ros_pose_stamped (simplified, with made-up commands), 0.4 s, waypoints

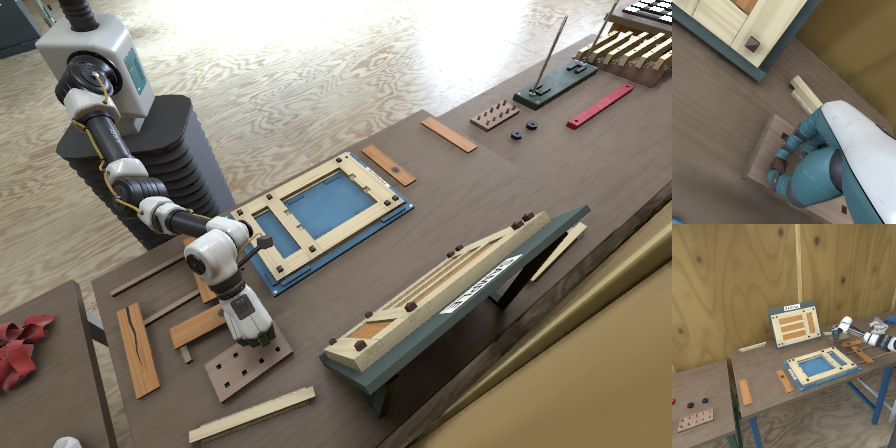R 459 -760 855, 0 0 -100, 49 -87 0, 2, tips 15 34 124, 16 59 125, 7 44 73, -10 40 65, -21 39 58. Base. Camera 628 -1039 1560, 1 62 -79, 99 -10 -6
pose: {position: {x: 0.4591, y: -0.7601, z: 0.8553}, orientation: {x: -0.967, y: -0.254, z: 0.000, w: 0.001}}
gripper: {position: 0.0020}
thumb: {thumb_x: 0.0154, thumb_y: 0.0341, thumb_z: 0.1239}
index: {index_x: 0.0161, index_y: 0.0586, index_z: 0.1252}
middle: {middle_x: 0.0066, middle_y: 0.0436, middle_z: 0.0731}
ring: {ring_x: -0.0099, ring_y: 0.0400, ring_z: 0.0646}
little: {little_x: -0.0212, little_y: 0.0389, little_z: 0.0583}
base: {forward: 0.0000, left: 0.0000, turn_left: 0.000}

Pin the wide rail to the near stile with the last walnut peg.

pose: {position: {x: 0.4592, y: -0.7598, z: 0.8711}, orientation: {x: -0.967, y: -0.254, z: 0.000, w: 0.001}}
gripper: {position: 0.0005}
thumb: {thumb_x: 0.0162, thumb_y: 0.0466, thumb_z: 0.1204}
index: {index_x: 0.0179, index_y: 0.0470, index_z: 0.1215}
middle: {middle_x: 0.0066, middle_y: 0.0436, middle_z: 0.0688}
ring: {ring_x: -0.0098, ring_y: 0.0399, ring_z: 0.0606}
little: {little_x: -0.0201, little_y: 0.0399, little_z: 0.0540}
base: {forward: 0.0004, left: -0.0002, turn_left: 0.000}
